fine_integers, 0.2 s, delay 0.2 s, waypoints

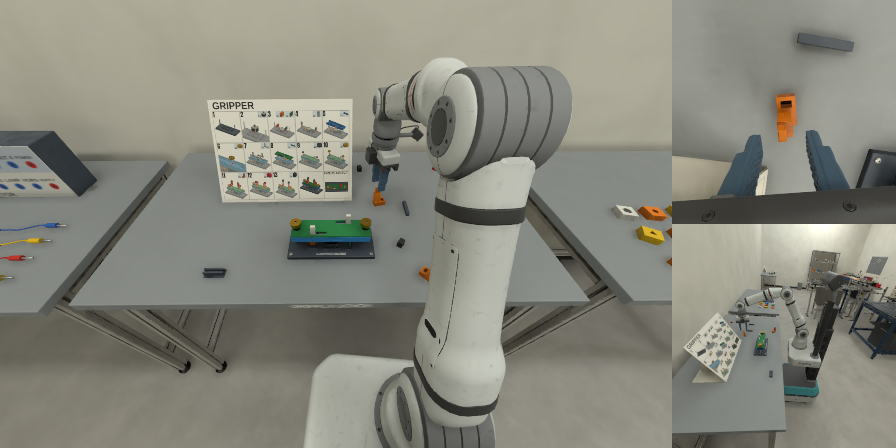R 597 76 84, -1 -1 -100, -94 -33 1, 38. Base. Camera 3 157 524, 68 6 -73, 8 -100 0
59663,7606,8369,25567,-18097,-8,3799,0,0,0

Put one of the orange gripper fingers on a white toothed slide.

59713,7610,7405,25564,-18101,-9,3799,6,1,-3
